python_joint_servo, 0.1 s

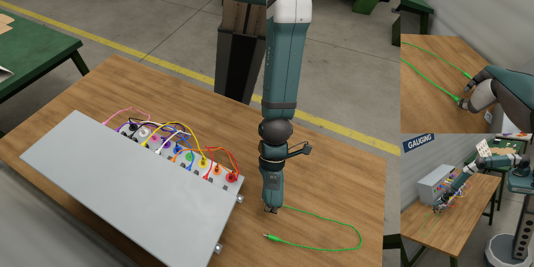R joints -21 84 57 0 18, 719 279 854, -2 19 -98, 99 11 0, 11, tips 15 29 124, 16 66 125, 7 43 74. Torso joints 829. Camera 929 135 1447, -51 -20 -83, -35 94 -1
arm.servo_j([-0.366, 1.470, 0.999, 0.000, 0.320])
arm.gripper.move(0.011)
arm.move_thumb(0.015, 0.029, 0.124)
arm.move_index(0.016, 0.066, 0.125)
arm.move_middle(0.007, 0.043, 0.074)
torso.move(0.829)

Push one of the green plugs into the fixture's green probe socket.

arm.servo_j([-0.368, 1.502, 0.980, -0.012, 0.321])
arm.move_index(0.016, 0.065, 0.125)
